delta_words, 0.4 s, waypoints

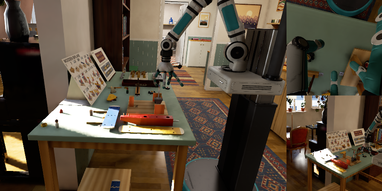R 149 358 1226, 0 100 -1, -67 -1 -74, 80, tips 0 -48 147, 113 -37 129, 28 39 147, -28 38 147, -112 -36 129. Base. Camera 455, 1 34 94, 100 -4 0

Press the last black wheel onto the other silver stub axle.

R right 36 down 1 away 84 cw 33 close 1t500500500i500500500m500500500r500500500l500500500 B500500500
